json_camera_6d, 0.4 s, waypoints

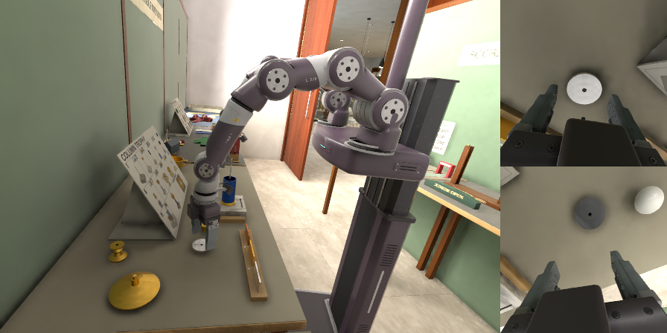R -125 -20 1166, -11 94 33, 14 -32 94, 78. L -138 207 717, -11 93 34, -61 -33 72, 75. Base. Camera 484, 11 -94 -33
{"right": {"position": [-0.125, -0.020, 1.166], "rotation": [-0.984, -0.151, 0.097, 0.141, -0.316, 0.938], "gripper": 0.078}, "left": {"position": [-0.138, 0.207, 0.717], "rotation": [-0.789, 0.130, -0.600, -0.605, -0.332, 0.724], "gripper": 0.075}, "base": [0.000, 0.000, 0.000]}

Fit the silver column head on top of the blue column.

{"right": {"position": [-0.125, -0.020, 1.166], "rotation": [-0.984, -0.151, 0.096, 0.140, -0.316, 0.938], "gripper": 0.078}, "left": {"position": [-0.144, 0.230, 0.723], "rotation": [-0.789, 0.130, -0.600, -0.605, -0.332, 0.724], "gripper": 0.075}, "base": [0.000, 0.000, 0.000]}
